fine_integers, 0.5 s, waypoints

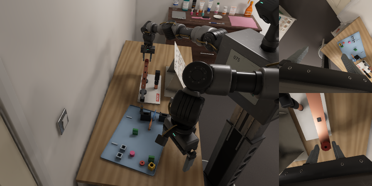R 116 -854 952, 0 0 -100, 84 -54 0, 43. L 609 176 1338, 0 0 -100, 0 -100 0, 110. Base. Camera 929 482 1952, -37 -65 -66, -89 46 5
11553,-85445,95171,27539,15098,-38,4259,60861,17646,133842,-31413,9,13,11000,0,0,0

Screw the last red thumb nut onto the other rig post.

11522,-84896,97807,27080,16065,14,4259,60821,17665,133860,-31417,19,-3,11000,1,-9,1
